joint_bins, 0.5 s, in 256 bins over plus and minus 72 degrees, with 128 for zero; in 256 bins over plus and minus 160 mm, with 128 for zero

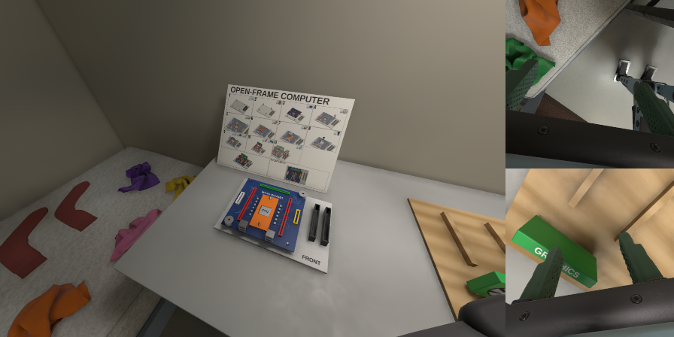R joints 115 118 -74 119 98 -96 -20, 257 -574 115, 0 1 -100, 39 -92 -1, 64. L joints 126 94 -85 124 -85 98 -150, 358 460 102, -1 0 -100, 0 -100 0, 110. Torso joints 331. Base. Camera 221 -14 439, 74 -13 -66, -17 -99 0

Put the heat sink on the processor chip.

129 135 123 95 122 127 66 148 127 128 127 128 127 127 128 255 131 128 128 128
